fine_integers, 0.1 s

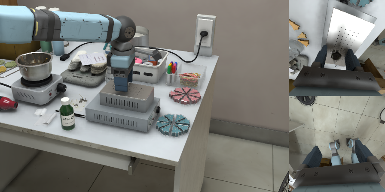R 589 41 231, 0 0 -100, 0 -100 0, 94. L 384 925 116, 0 0 -100, -27 -96 0, 52. Camera 373 -44 628, 7 86 -50, 100 -7 0
58858,4054,23138,31412,-4,1,9400,38434,92460,11561,31088,-4339,-12,5208

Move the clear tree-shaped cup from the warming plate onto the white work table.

58857,4045,23142,31413,-6,1,9400,38433,92469,11572,31088,-4338,-11,4908
